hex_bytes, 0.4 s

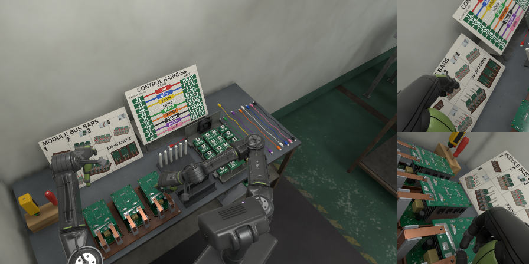R -99 1208 624, -18 98 3, -97 -18 16, 0, tips 18 36 106, 19 54 108, 7 44 67, -10 42 60, -21 40 54. L -358 958 582, 1 100 0, 8 0 -100, 96, tips 15 22 118, 21 -115 119, 4 -115 120, -13 -116 116, -28 -113 96. Base. Camera 1339, 4 78 63, 100 -5 0

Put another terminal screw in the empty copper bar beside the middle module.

A058F38AF800800800FFF7F97F380E7F880980D8007FF80E8058008127FB7FD8117F4806803800800800000800800800800800800800800800800800800800800800800800800
